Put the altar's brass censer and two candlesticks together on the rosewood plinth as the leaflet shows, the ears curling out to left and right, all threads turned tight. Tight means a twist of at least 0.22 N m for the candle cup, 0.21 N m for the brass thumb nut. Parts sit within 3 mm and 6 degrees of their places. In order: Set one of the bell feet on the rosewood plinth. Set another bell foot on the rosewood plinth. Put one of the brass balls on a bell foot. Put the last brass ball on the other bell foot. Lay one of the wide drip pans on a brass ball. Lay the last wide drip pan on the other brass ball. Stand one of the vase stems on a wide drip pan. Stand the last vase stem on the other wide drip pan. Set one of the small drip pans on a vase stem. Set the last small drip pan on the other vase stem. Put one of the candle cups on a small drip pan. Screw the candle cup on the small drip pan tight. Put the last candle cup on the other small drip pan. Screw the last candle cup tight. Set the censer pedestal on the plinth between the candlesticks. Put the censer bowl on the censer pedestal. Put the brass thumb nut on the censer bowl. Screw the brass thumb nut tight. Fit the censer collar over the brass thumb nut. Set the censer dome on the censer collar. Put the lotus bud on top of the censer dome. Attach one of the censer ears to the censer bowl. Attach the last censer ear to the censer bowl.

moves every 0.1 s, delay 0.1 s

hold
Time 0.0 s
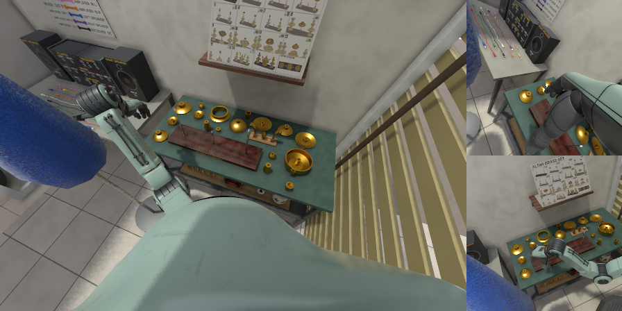C558 R398632368500600500483500599115t519487648i527625649m505626650r484626645e449636294 E490557

E498491
E494473
E490457
E490458
hold
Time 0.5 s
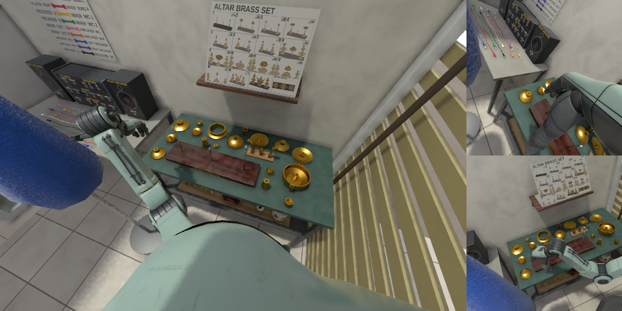C551 R395634363500600500480500598115t519487648i527625649m505626650r484626645e447638291 E489550

hold
hold
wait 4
Rm500499500
Ri498500500m500486501r500492501
Ri495500500m501449484r500462497
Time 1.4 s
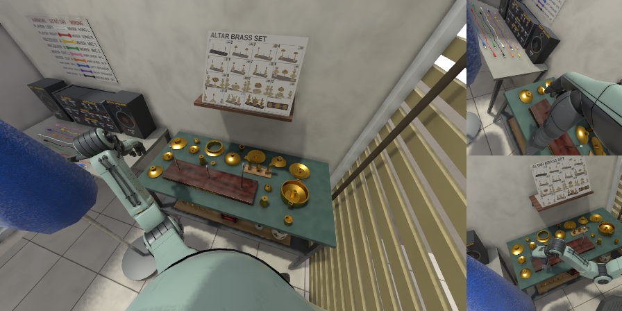C547 R392636361500600500479500598115t519487648i527625649m505626650r484626645e446640290 E488546

Ri493500499m502432456r502428468
Rm502448447r502436444
Rm502478461r504466441
hold
Rm500498492
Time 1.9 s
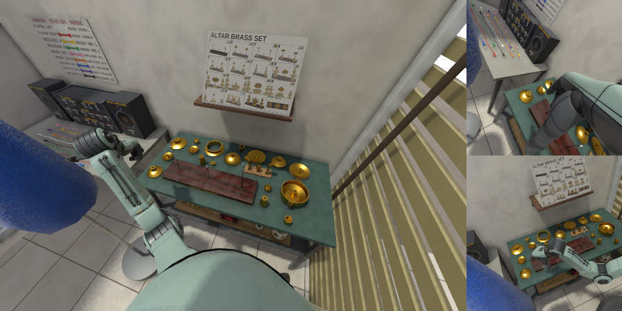C547 R392636361500600500479500598083t519487647i520625648m507553598r486549593e446640290 E488546

Rm500500495r500500496
hold
R500503503500501501500t500503501i500490502
R500510508500502502500t500507501i500487502
R500519515499504504500t500510501i500485501
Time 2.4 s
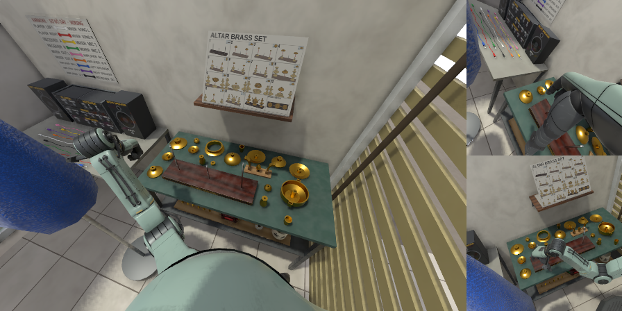C547 R392636361499600500479500598081t520487648i520623649m508552590r487549580e446640290 E488546

R500529522499507507500t500511500i500488500
R501535528499510510500t500510500i500489500
R502539531499511511500t500510500i500490500
R502540533500512512500t500510500i500490500
R501541533501512513500t500511500i500495500
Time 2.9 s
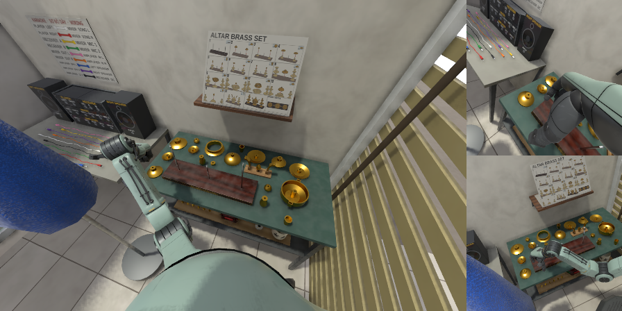C547 R392652374486599498493501600054t520503649i520601650m508552590r487549580e453644290 E488546

R501541533502512513500t500511500i500495500
R500541532502512513500t500499500i500499500
R498541532502512512500t500506500i500490499m500500498r500500499
R496541531503512511500t499500500i500499500m500500499r500499500
R494537528504510510500t500505500i499500500m500500501
